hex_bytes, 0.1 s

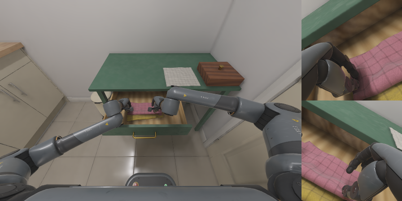R 24 535 405, -23 97 12, -5 -13 99, 14, tips 17 25 123, 25 67 125, 6 44 75, -13 40 67. L -154 577 426, 14 98 10, 5 10 -99, 0, tips 16 -37 123, 24 -56 125, 6 -44 75, -13 -40 67. Base. Head 0 49. Camera 1284, 0 75 66, 100 0 0

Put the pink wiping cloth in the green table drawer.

800800800800800800DB38008008008008008008008008008008008007FD7CB802800800800FFF800800800800800800800800800800800800800800800800800
